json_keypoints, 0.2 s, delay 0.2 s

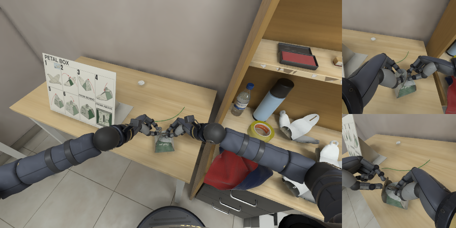R 462 -6 79, -11 74 -66, 99 2 -14, 0, tips 16 37 124, 16 54 126, 6 44 67, -10 41 60, -21 40 54. L 458 40 118, 1 -65 -76, -100 -2 0, 0, tips 15 -36 123, 16 -59 124, 6 -44 72, -10 -40 64, -21 -39 58. Base. Head -3 52. Camera 124 -4 652, 62 -3 -79, -5 -100 0
{"right": {"points": [475.1, -95.6, 158.3, 451.8, -6.6, 80.6, 471.6, -6.2, 77.7], "thumb": [15.8, 37.5, 124.5], "index": [16.3, 53.8, 125.5], "middle": [6.4, 43.6, 66.7], "ring": [-10.0, 41.4, 59.6], "little": [-21.4, 40.1, 54.2]}, "left": {"points": [456.8, 117.9, 208.7, 448.1, 39.3, 117.9, 468.4, 39.8, 117.8], "thumb": [15.5, -35.9, 123.4], "index": [16.4, -58.5, 123.9], "middle": [6.4, -43.9, 72.3], "ring": [-9.7, -39.9, 64.1], "little": [-21.3, -39.4, 57.9]}, "base": [0.0, 0.0, 0.000], "head": [-0.051, 0.906]}

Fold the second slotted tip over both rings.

{"right": {"points": [478.6, -94.2, 158.1, 453.1, -5.8, 80.5, 472.9, -5.3, 77.1], "thumb": [17.7, 46.7, 121.5], "index": [17.4, 48.6, 123.5], "middle": [6.4, 44.1, 66.1], "ring": [-10.2, 41.6, 59.2], "little": [-21.4, 41.1, 53.2]}, "left": {"points": [456.3, 99.5, 206.3, 448.7, 23.5, 113.2, 468.7, 24.1, 113.2], "thumb": [15.8, -37.1, 123.1], "index": [16.5, -57.9, 123.8], "middle": [6.4, -44.1, 68.5], "ring": [-9.7, -39.9, 61.1], "little": [-20.9, -40.0, 54.4]}, "head": [-0.052, 0.905]}
